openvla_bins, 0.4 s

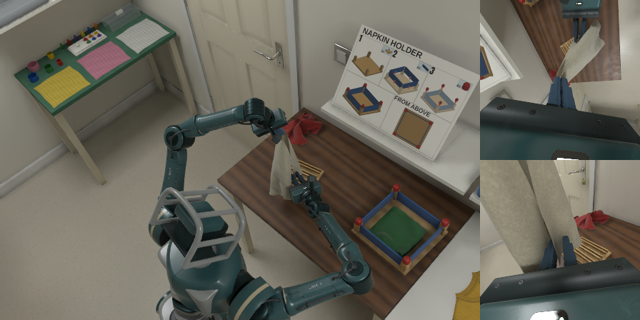R 213 62 1707, -30 -55 78, 93 -36 11, 13. L 138 -96 1519, 45 26 85, -86 37 34, 2. Base. Camera 2369, -14 -61 -78

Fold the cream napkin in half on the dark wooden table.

131 138 132 128 128 128 29 128 128 128 128 128 128 0 128 128 128
